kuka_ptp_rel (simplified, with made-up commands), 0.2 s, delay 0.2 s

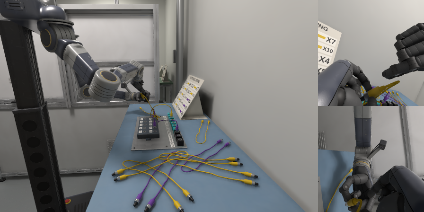R joints 48 55 -90 101 82 -43 -78, 478 0 207, 57 30 -77, -30 94 15, 12, tips 15 28 124, 15 66 125, 7 44 74, -9 40 66, -21 39 59. L joints -26 18 43 60 85 -81 -47, 493 1 152, -16 -96 -22, -86 24 -45, 3, tips 18 -34 106, 18 -58 108, 7 -45 62, -10 -43 56, -22 -42 50. Torso joints 726. Base. Camera 190 -1059 405, 34 90 -26, 93 -36 -1

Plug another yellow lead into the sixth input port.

R: PTP_REL {A1 -0.30, A2 -1.21, A3 -0.72, A4 -1.21, A5 -0.39, A6 0.81, A7 -1.27}
R: GRIP(12.6)
L: GRIP(0.0)
